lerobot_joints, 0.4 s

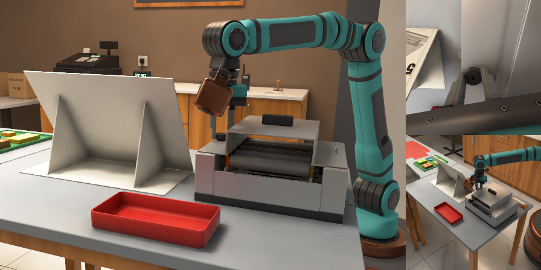R joints 6 17 80 0 83 -51, 822 -85 111, 0 0 -100, -71 71 0, 27. Camera 1440 533 296, -66 -73 -21, -75 67 3
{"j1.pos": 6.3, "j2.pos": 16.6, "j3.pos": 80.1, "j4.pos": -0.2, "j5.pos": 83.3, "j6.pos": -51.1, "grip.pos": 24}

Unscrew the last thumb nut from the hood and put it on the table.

{"j1.pos": 6.3, "j2.pos": 16.5, "j3.pos": 80.2, "j4.pos": -0.2, "j5.pos": 83.0, "j6.pos": -105.4, "grip.pos": 0}
